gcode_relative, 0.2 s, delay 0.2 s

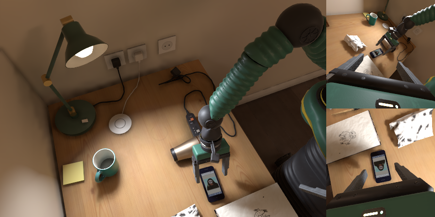R 493 -188 56, 6 40 -91, 99 -15 -1, 91. L 410 15 279, 31 -67 -67, -79 -58 21, 110. Base. Camera 733 -33 908, -20 -48 -86, -92 40 -1

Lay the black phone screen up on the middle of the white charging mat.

G4 P0
